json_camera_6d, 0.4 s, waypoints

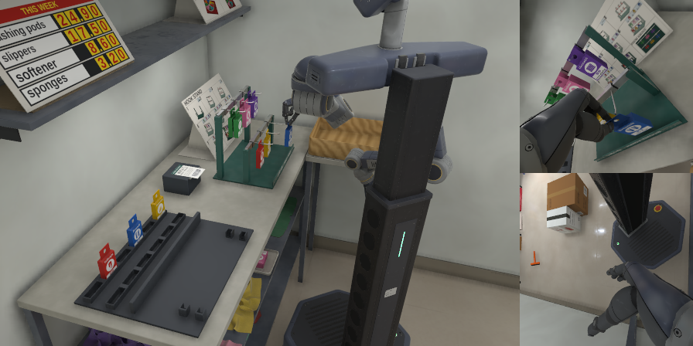R 528 108 1724, 86 25 44, -21 97 -15, 96, tips 15 -12 123, 21 106 124, 4 106 125, -13 107 122, -28 104 102. L 124 -221 1878, -20 93 30, 96 24 -11, 0, tips 15 -39 124, 17 -52 125, 7 -45 63, -10 -43 56, -22 -42 51. Base. Camera 944, 1 -86 -51
{"right": {"position": [0.528, 0.108, 1.724], "rotation": [0.462, -0.033, -0.886, -0.210, 0.967, -0.146], "gripper": 0.096, "thumb": [0.015, -0.012, 0.123], "index": [0.021, 0.106, 0.124], "middle": [0.004, 0.106, 0.125], "ring": [-0.013, 0.107, 0.122], "little": [-0.028, 0.104, 0.102]}, "left": {"position": [0.124, -0.221, 1.878], "rotation": [0.175, -0.272, 0.946, 0.965, 0.238, -0.110], "gripper": 0.000, "thumb": [0.015, -0.039, 0.124], "index": [0.017, -0.052, 0.125], "middle": [0.007, -0.045, 0.063], "ring": [-0.010, -0.043, 0.056], "little": [-0.022, -0.042, 0.051]}, "base": [0.000, 0.000, 0.000]}

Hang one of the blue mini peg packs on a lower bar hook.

{"right": {"position": [0.528, 0.108, 1.724], "rotation": [0.462, -0.034, -0.886, -0.208, 0.967, -0.145], "gripper": 0.096, "thumb": [0.015, -0.012, 0.123], "index": [0.021, 0.106, 0.124], "middle": [0.004, 0.106, 0.125], "ring": [-0.013, 0.107, 0.122], "little": [-0.028, 0.104, 0.102]}, "left": {"position": [0.106, -0.221, 1.885], "rotation": [0.166, -0.291, 0.942, 0.969, 0.225, -0.102], "gripper": 0.000, "thumb": [0.016, -0.048, 0.121], "index": [0.017, -0.043, 0.122], "middle": [0.007, -0.045, 0.063], "ring": [-0.010, -0.042, 0.056], "little": [-0.021, -0.042, 0.051]}, "base": [0.000, 0.000, 0.000]}
